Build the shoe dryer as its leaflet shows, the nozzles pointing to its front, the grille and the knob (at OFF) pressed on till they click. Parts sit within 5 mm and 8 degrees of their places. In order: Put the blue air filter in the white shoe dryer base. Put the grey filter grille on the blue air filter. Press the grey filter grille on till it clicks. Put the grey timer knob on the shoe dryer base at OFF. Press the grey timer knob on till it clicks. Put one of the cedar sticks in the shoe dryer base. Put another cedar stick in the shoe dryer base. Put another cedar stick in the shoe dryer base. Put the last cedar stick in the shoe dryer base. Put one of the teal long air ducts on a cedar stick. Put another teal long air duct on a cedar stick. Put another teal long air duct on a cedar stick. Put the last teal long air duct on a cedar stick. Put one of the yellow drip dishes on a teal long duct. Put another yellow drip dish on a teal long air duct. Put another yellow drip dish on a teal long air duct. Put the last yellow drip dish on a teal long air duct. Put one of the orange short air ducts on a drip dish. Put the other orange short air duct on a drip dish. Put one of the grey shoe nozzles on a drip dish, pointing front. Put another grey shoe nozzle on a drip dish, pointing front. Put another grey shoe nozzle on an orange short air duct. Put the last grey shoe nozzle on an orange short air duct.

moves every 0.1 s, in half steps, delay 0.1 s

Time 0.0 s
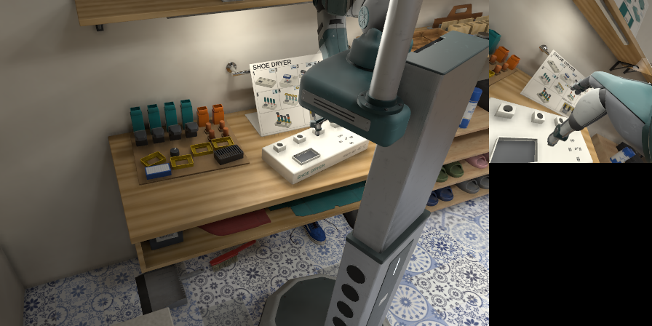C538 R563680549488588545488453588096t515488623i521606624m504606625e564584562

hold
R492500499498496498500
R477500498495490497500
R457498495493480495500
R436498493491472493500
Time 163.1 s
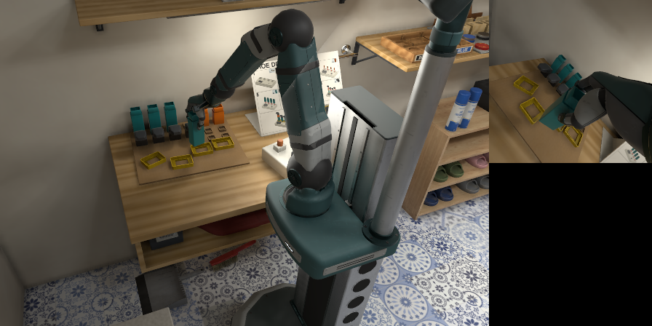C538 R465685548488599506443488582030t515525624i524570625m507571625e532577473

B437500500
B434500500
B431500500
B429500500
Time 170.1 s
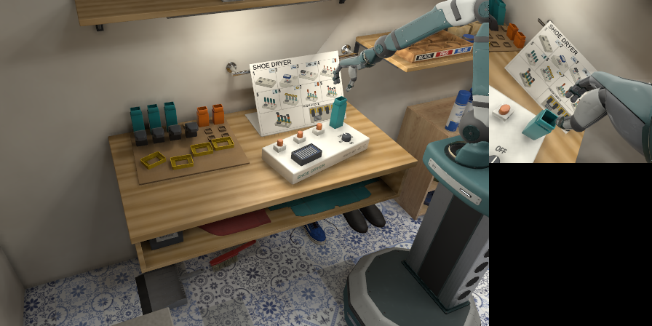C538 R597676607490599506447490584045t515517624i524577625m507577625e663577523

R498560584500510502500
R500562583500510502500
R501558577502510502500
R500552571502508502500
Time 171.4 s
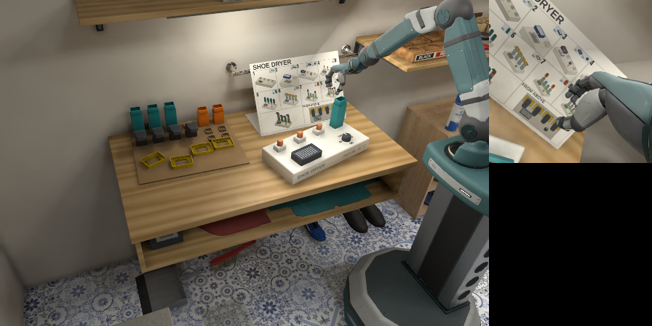C538 R596695632489599507457489589045t515517624i524577625m507577625e652590546

B519500500
B524500500
B530500500
B536500500
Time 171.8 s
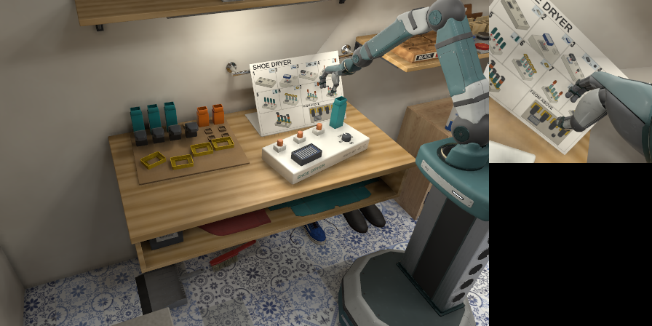C538 R586695629489599507457489589045t515517624i524577625m507577625e642590543

B541500500
B546500500
B551500500
B556500500
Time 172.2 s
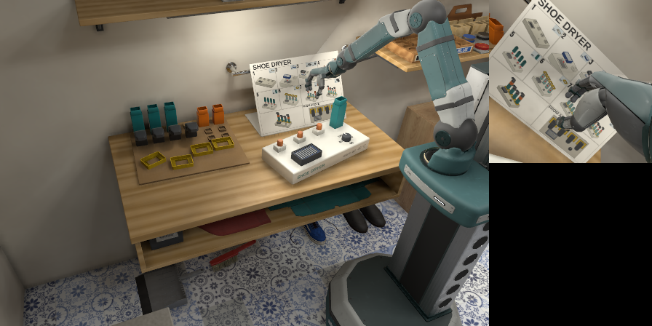C538 R571695623489599507457489589045t515517624i524577625m507577625e629590537

B560500500
B563500500
B566500500
B569500500
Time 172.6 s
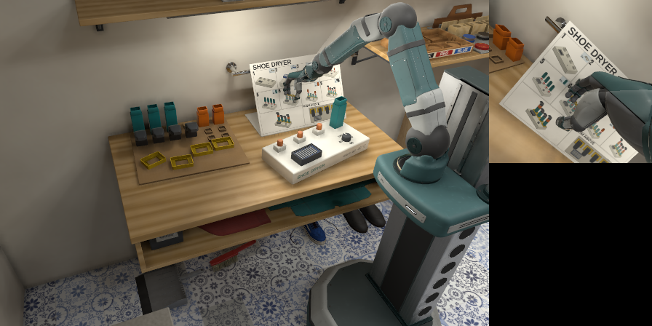C538 R543695612489599507457489589045t515517624i524577625m507577625e599590526

B571500499
B572500499
B574500500
B574500500
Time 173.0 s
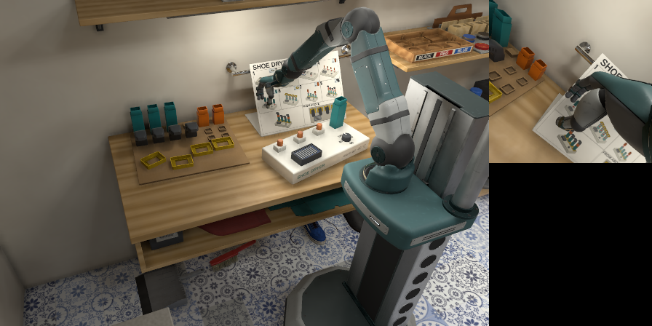C538 R514695600489599507457489589045t515517624i524577625m507577625e570590514

B574500500
B573500500
B573500500
B571500500
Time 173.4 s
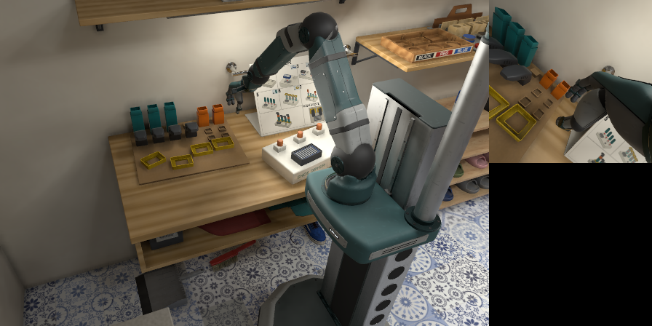C538 R485695589489599507457489589045t515517624i524577625m507577625e541590503

B569500500
B566500500
B564500500
B560500500
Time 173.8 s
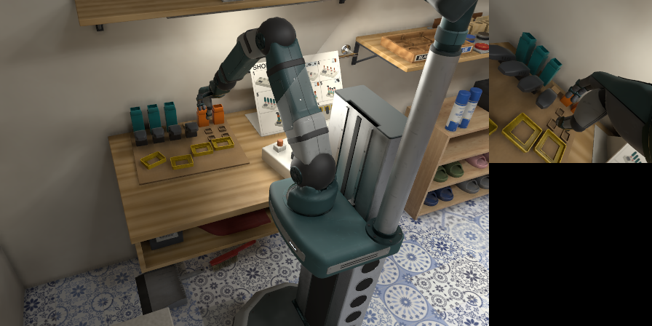C538 R458695578489599507457489589045t515517624i524577625m507577625e514590492

B556500500
B551500500
B547500499
B542500499
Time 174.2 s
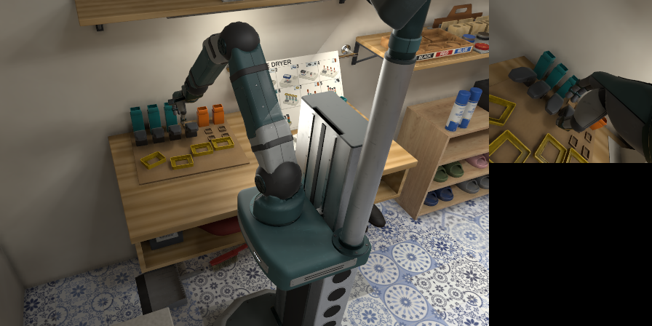C538 R437695570489599507457489590045t515517624i524577625m507577625e493590484

B537500500
B531500500
B524500500
B518500500
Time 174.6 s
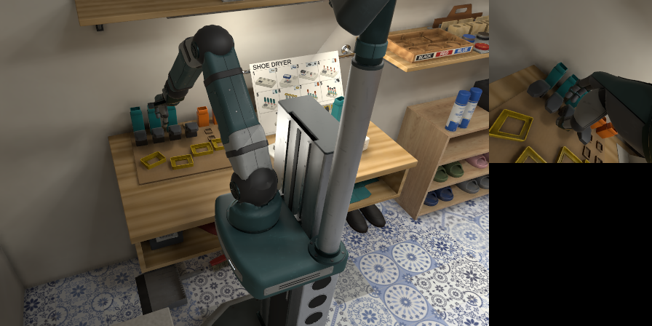C538 R424695565489599507457489590045t515517624i524577625m507577625e480590479

B513500500
hold
hold
hold
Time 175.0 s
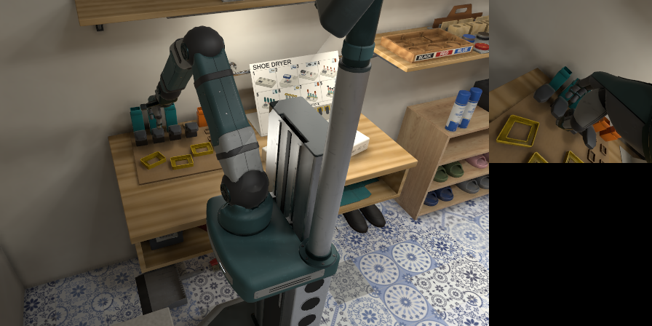C538 R420695564489599507457489590045t515517624i524577625m507577625e477590478

hold
hold
hold
hold
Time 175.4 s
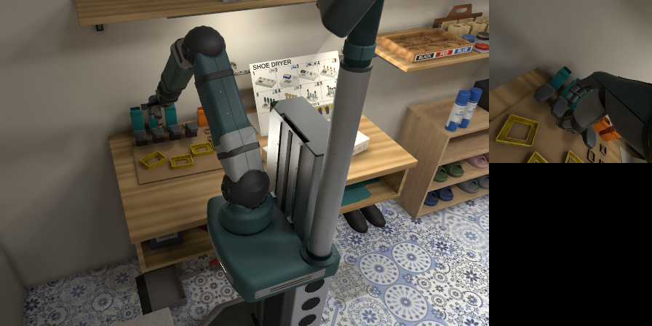C538 R421695564489599507457489590045t515517624i524577625m507577625e477590478

hold
R500500502
R501500520500502500500
R504500544500504500500
R506500572502506500500
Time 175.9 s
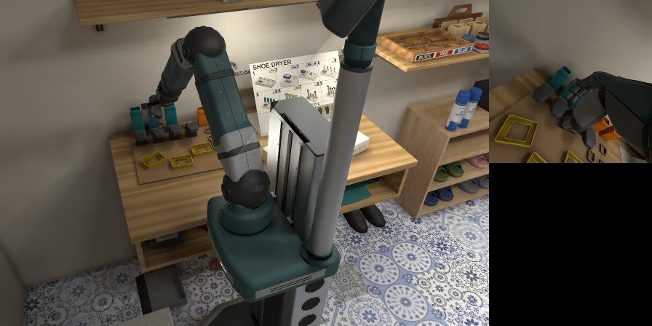C538 R421695565489599507457489590045t515517624i524577625m507577625e477590479

R510500594502508500500
R511498608500510500500
R511498610500510500500
R510500606502508500500
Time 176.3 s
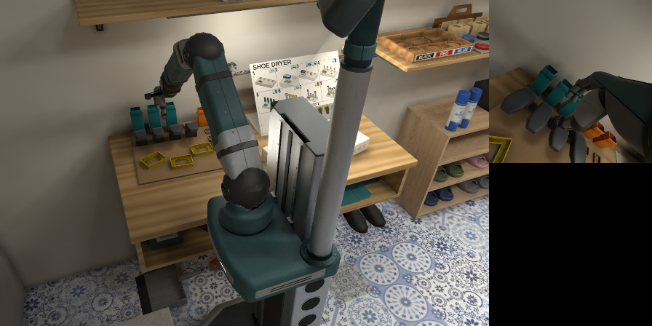C538 R423695587490599508464489592045t515517624i524577625m507577625e475601492

R511500600502508502500
R509500578502506502500
R507498554502504502500
R504498526
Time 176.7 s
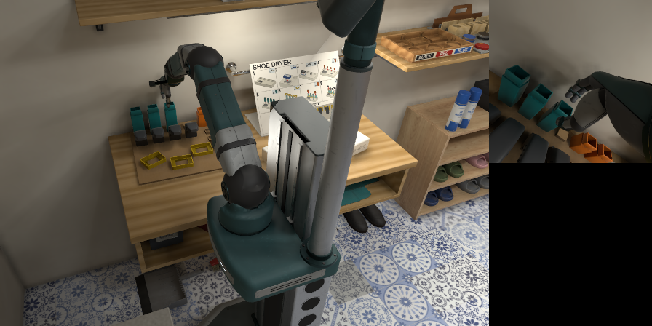C538 R424695606490599508468489594045t515517624i524577625m507577625e474613501

hold
hold
hold
R500520502
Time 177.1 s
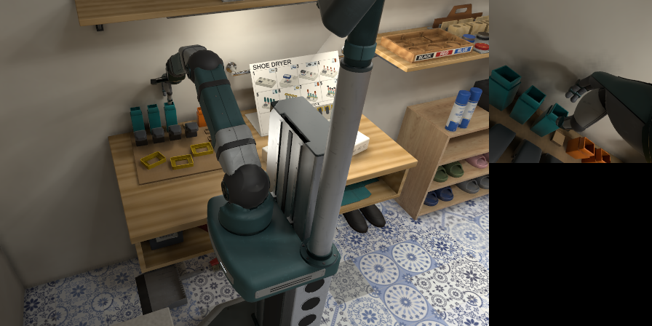C538 R425695608490599509469488594045t515517624i524577625m507577625e474613501

R501542504
R500560502
R502568500
R502560500
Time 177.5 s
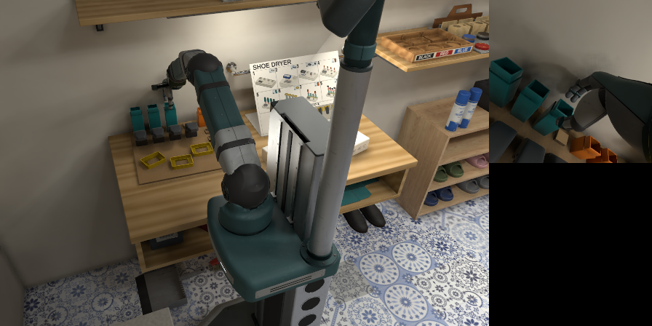C538 R425702608490599509469488594045t515517624i524577625m507577625e474617503

R500544500
R500524500
hold
hold
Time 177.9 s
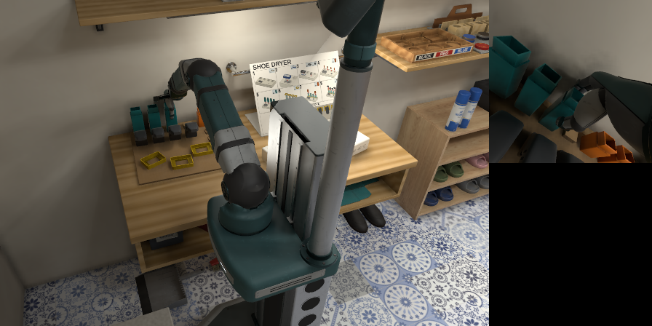C538 R425712608490599509469488594045t515517624i524577625m507577625e473622505

Rt500506500i500494500m500495500
Rt500503500i500499500m499499500
Rt501513498i499495499m499495499
Rt500504500i500495500m500496500
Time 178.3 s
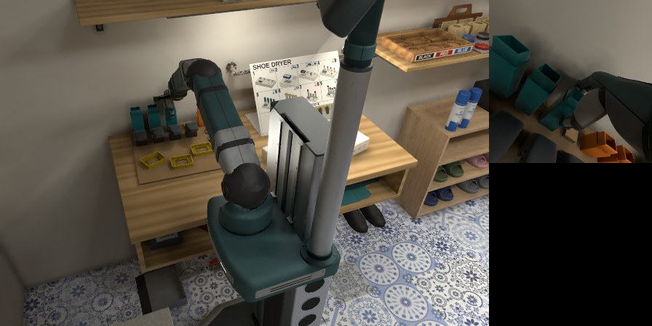C538 R425712608490599509469488594038t515521624i524574625m506574625e473622505

Ri500496500
Rt500505500i500498500m500498500
R500500500500500500500t501519495i499494498m500494498
Rt503529490i498488497m499489496
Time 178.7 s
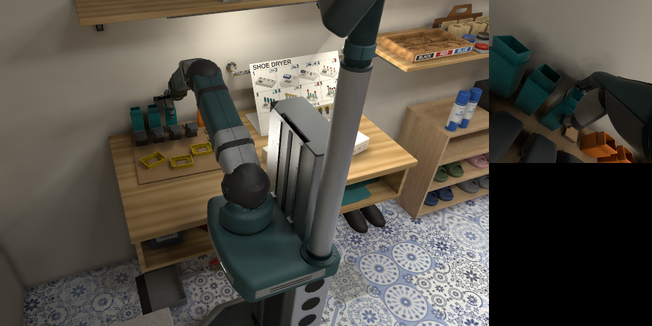C538 R425712608490599509469488594032t515524624i524571625m506572625e473622505

Rt503528490i498487497m499488496
R500500500t503529490i499484496m499485495
Ri499484496
hold
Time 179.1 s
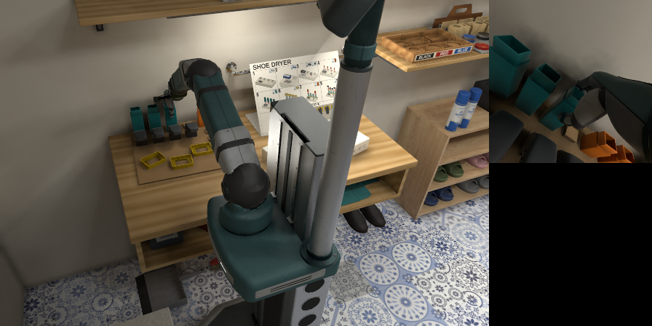C538 R425712608490599509469488594030t515526624i524571625m506571625e473622505

Rm500486495
R500498500
R500482500
R500462500
R500436500
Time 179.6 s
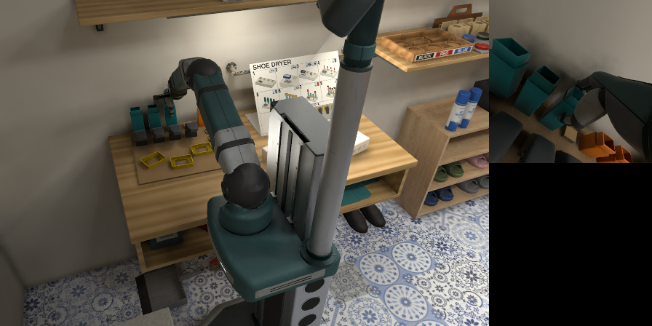C538 R425709608490599509469488594030t516526624i524571625m507571625e473620505

R500416500
R500404500
R501404494
R500420465500498500500
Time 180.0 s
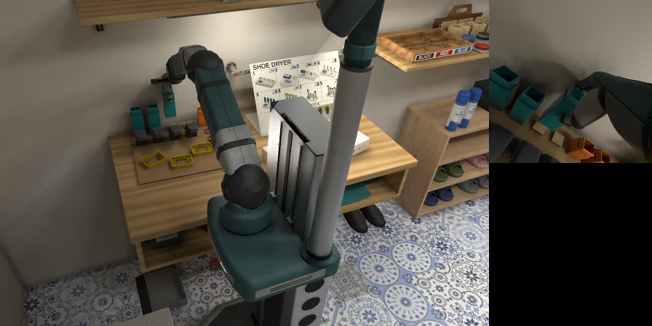C538 R425692608490599510469488594030t516526624i524571625m507571625e474614501

R497446434500494500500
R496472409502492498500
R496494397500490498500
R495504391500490498500
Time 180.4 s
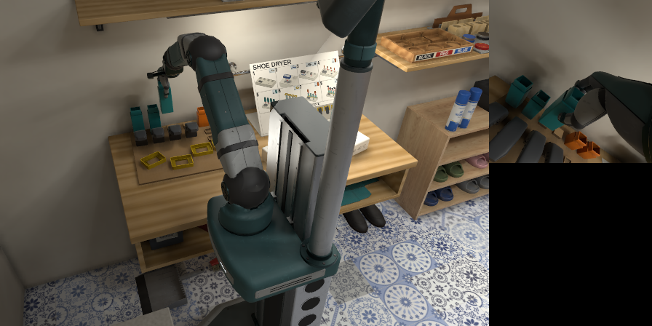C538 R425682590490599510464487592030t516526624i524571625m507571625e477596487

R495506389500490498500
R495506389498490498500
R495504389498490498500
R495504389498490500500
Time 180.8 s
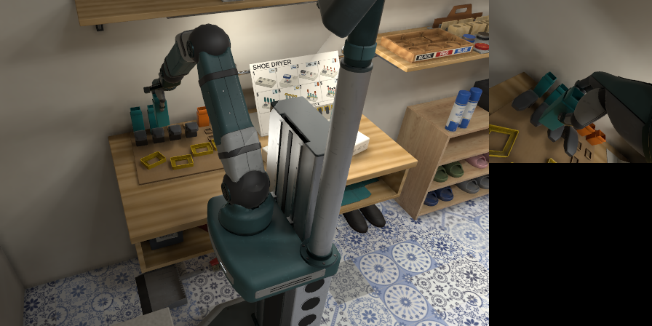C538 R424683570490599510458487590030t516526624i524571625m507571625e480588477

R493506390498488500500
R493506390498488500500
R493504390498488500500
R494504394498488500500
